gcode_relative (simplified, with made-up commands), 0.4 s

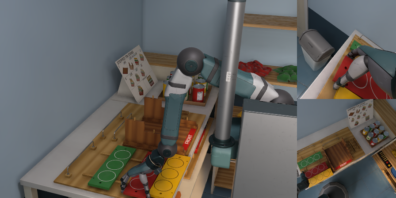R -42 490 33, -18 1 -98, 8 100 0, 93, tips 14 -8 124, 21 99 125, 4 100 125. Base. Camera -1162 151 969, 88 23 -41, 25 -97 1

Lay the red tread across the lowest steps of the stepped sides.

G91 G1 X1.2 Y10.4 Z-0.1 A0.0 B0.0 C0.0 S78.0
